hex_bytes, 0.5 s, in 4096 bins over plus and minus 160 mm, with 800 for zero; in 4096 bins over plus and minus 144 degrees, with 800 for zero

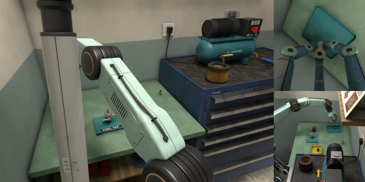R -392 443 844, -21 94 27, 39 34 -86, 15, tips 0 -13 146, 15 8 146, -14 8 146. Base. Camera 557, -1 48 88, 100 1 0

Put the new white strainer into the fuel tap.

A61B734CC7D181682BFF9800800800800800800800800800800800800
